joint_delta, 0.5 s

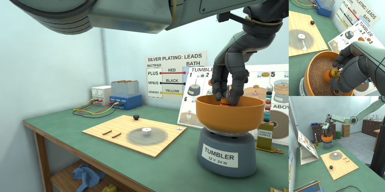R joints 23 47 57 36 -93 -70, 751 -148 189, 0 1 -100, 61 79 1, 32, tips 20 30 148, 31 82 150, 8 82 150, -14 48 80. Torso joints 756. Camera 334 -336 272, 59 79 -18, 79 -61 -4

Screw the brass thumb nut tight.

R500500500500500502488t500506500i499497500m501496500r500500500
